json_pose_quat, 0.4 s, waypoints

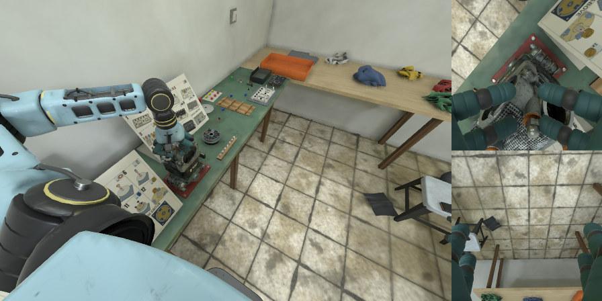R 419 -340 1137, 34 0 -94, 0 100 0, 112, tips 19 -66 131, 19 66 131, -19 66 131, -19 -66 131. L 350 380 1022, 0 0 -100, -69 73 0, 18, tips 19 17 109, 19 -17 109, -19 -16 109, -19 18 109. Base. Head 31 49. Camera 118 41 1465, 56 34 -75, 52 -85 0
{"right": {"position": [0.419, -0.340, 1.137], "rotation": [0.172, 0.001, 0.985, 0.001], "gripper": 0.112, "thumb": [0.019, -0.066, 0.131], "index": [0.019, 0.066, 0.131], "middle": [-0.019, 0.066, 0.131], "ring": [-0.019, -0.066, 0.131]}, "left": {"position": [0.350, 0.380, 1.022], "rotation": [0.003, 0.370, -0.929, 0.001], "gripper": 0.018, "thumb": [0.019, 0.017, 0.109], "index": [0.019, -0.017, 0.109], "middle": [-0.019, -0.016, 0.109], "ring": [-0.019, 0.018, 0.109]}, "base": [0.000, 0.000, 0.000], "head": [0.548, 0.850]}

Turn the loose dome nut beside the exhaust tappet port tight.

{"right": {"position": [0.419, -0.340, 1.138], "rotation": [0.172, 0.001, 0.985, 0.002]}, "left": {"position": [0.347, 0.398, 1.022], "rotation": [0.001, 0.368, -0.930, -0.002], "middle": [-0.019, -0.017, 0.109], "ring": [-0.019, 0.017, 0.109]}, "base": [0.000, 0.000, -0.001], "head": [0.541, 0.850]}
